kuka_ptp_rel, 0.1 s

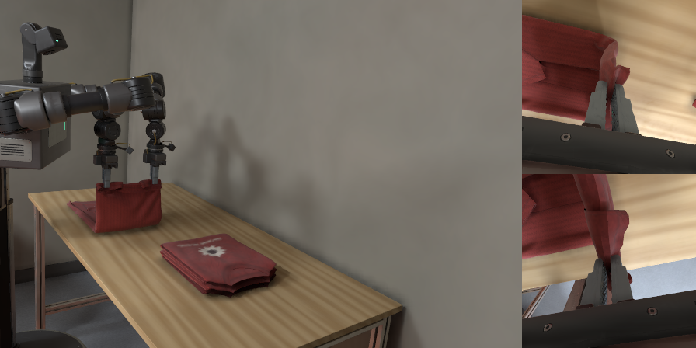R joints 105 -11 -100 125 -71 4 16, 299 27 204, 0 0 -100, 50 -87 -1, 8. L joints 107 17 -112 112 -68 8 34, 468 124 204, 0 0 -100, 50 -86 0, 9. Torso joints 790. Base. Camera 606 -1689 665, 16 96 -22, 99 -14 10

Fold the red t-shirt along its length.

R: PTP_REL {A1 -0.01, A2 0.15, A3 -0.02, A4 0.22, A5 -0.04, A6 -0.03, A7 0.56}
R: GRIP(6.6)
L: PTP_REL {A1 -0.02, A2 -0.14, A3 0.03, A4 0.00, A5 0.04, A6 -0.01, A7 -0.34}
L: GRIP(7.3)
SET_base({forward 0.0, left 0.0, turn_left 0.30})
